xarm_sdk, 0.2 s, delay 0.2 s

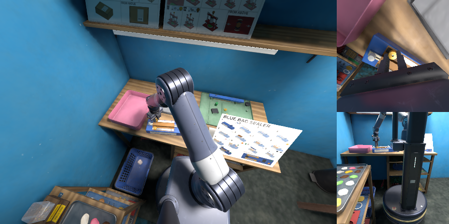R 403 364 867, 0 0 -100, 86 -50 0, 22. Base. Head 14 56. Camera 10 172 1605, 54 13 -83, 24 -97 0
arm.set_servo_cartesian([403.4, 364.2, 866.6, 179.9, -0.2, 59.7])
arm.set_gripper_position(171)
base.move(0.0, 0.0, 0.0)
head.move(14.1, 56.0)

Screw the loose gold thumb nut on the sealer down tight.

arm.set_servo_cartesian([403.0, 365.8, 866.8, 179.9, -0.2, 84.6])
arm.set_gripper_position(287)
base.move(-0.2, 0.0, 0.0)
